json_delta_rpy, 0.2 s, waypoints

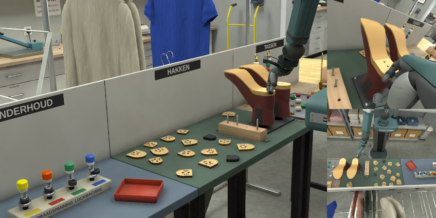R 497 -272 987, 26 15 -95, 56 -83 2, 16, tips 17 25 106, 17 69 108, 6 44 74. Base. Camera -359 1305 1440, 64 -71 -28, -75 -66 -4

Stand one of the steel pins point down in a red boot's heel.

{"arm": {"position": {"x": 6.3, "y": 28.0, "z": -46.0}, "rotation": {"roll": -0.5, "pitch": -1.0, "yaw": 3.0}, "grip": 0.18, "thumb": {"thumb_x": -0.1, "thumb_y": 0.2, "thumb_z": 0.0}, "index": {"index_x": -0.1, "index_y": 0.3, "index_z": 0.0}, "middle": {"middle_x": 0.0, "middle_y": 0.1, "middle_z": -0.1}}}
